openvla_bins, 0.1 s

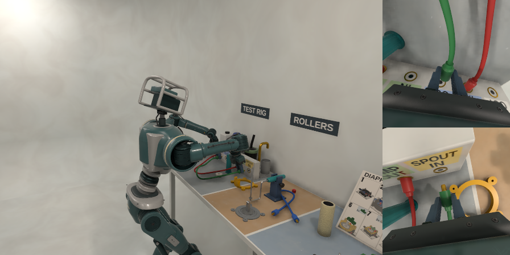R 331 289 1654, 29 89 36, 45 20 -87, 24. L 214 227 1893, 30 88 37, -46 -21 86, 25. Base. Camera 718, 1 -97 -23

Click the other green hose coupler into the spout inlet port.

133 128 131 128 128 128 2 134 131 131 128 128 128 1 128 128 128
